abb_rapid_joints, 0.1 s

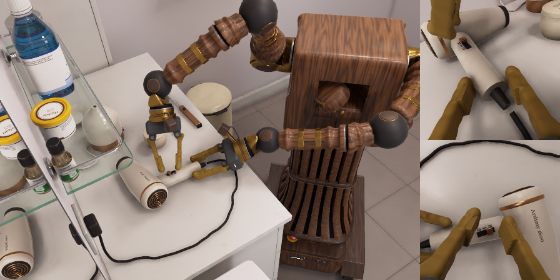R joints 145 -4 -49 102 -104 61 -104, 504 -422 90, 55 21 -81, 37 -93 1, 26. L joints 94 -19 78 70 29 21 73, 445 -369 25, 36 -88 -32, -92 -38 0, 41. Torso joints 222. Camera 1111 -104 874, -66 -22 -72, -25 97 -7
T_ROB_R: MoveAbsJ [144.6,-3.7,-49.3,102.0,-104.1,61.4,-104.1], vmax, fine, tool0;
T_ROB_R: g_MoveTo 26.2;
T_ROB_L: MoveAbsJ [93.6,-19.1,77.8,70.2,29.5,21.3,73.0], vmax, fine, tool0;
T_ROB_L: g_MoveTo 41.3;
Set_torso [222.2];

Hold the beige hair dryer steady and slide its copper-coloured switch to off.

T_ROB_R: MoveAbsJ [143.1,-2.5,-48.2,101.9,-103.1,60.7,-105.6], vmax, fine, tool0;
T_ROB_L: MoveAbsJ [93.7,-19.2,77.7,70.1,29.7,20.9,72.8], vmax, fine, tool0;
T_ROB_L: g_MoveTo 36.0;
